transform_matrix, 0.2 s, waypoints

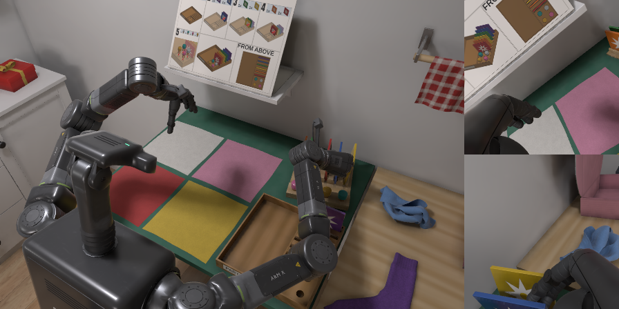R 786 -308 114, 69 15 -71, 21 -98 0, 2, tips 15 36 124, 25 53 126, 6 54 125, -10 42 57, -22 41 51. L 514 116 313, 0 0 -100, -100 0 0, 96, tips 15 12 123, 21 -106 124, 4 -106 125, -13 -107 122, -28 -104 102. Base. Camera -153 -475 956, 63 40 -67, 51 -86 -3
right matrix: 0.690 0.213 0.692 0.786 0.154 -0.977 0.148 -0.308 0.707 0.004 -0.707 0.114; gripper: 0.002; thumb: 0.015 0.036 0.124; index: 0.025 0.053 0.126; middle: 0.006 0.054 0.125; ring: -0.010 0.042 0.057; little: -0.022 0.041 0.051
left matrix: 0.000 -1.000 -0.003 0.514 -1.000 0.000 0.001 0.116 -0.001 0.003 -1.000 0.313; gripper: 0.096; thumb: 0.015 0.012 0.123; index: 0.021 -0.106 0.124; middle: 0.004 -0.106 0.125; ring: -0.013 -0.107 0.122; little: -0.028 -0.104 0.102
base: 0.000 0.000 0.000

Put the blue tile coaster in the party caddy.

right matrix: 0.694 0.215 0.687 0.781 0.155 -0.977 0.149 -0.309 0.703 0.003 -0.711 0.145; gripper: 0.000; thumb: 0.016 0.050 0.120; index: 0.022 0.045 0.123; middle: 0.006 0.049 0.122; ring: -0.011 0.042 0.056; little: -0.021 0.041 0.051
left matrix: 0.001 -1.000 -0.002 0.514 -1.000 -0.001 0.001 0.117 -0.001 0.002 -1.000 0.313
